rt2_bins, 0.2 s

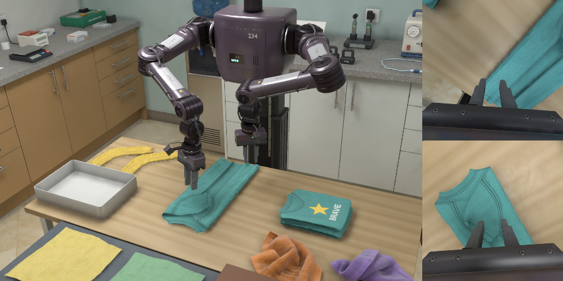R 541 -39 86, 15 -2 -99, -47 -88 -6, 32. L 320 96 96, 0 0 -100, 55 -84 0, 26. Base. Camera 1690 683 985, -77 -42 -47, -46 89 -5

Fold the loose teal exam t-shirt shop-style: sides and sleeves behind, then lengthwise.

0 127 123 128 127 128 125 181 132 132 129 129 128 132 195 128 128 128
